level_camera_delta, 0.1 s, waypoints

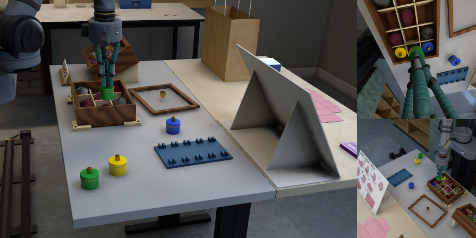R -203 501 1321, 1 100 -1, 64 0 77, 12. Base. Camera 1435, 2 42 91, 100 -5 0

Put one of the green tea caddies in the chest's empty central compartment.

R485500535501501501488 B500501500
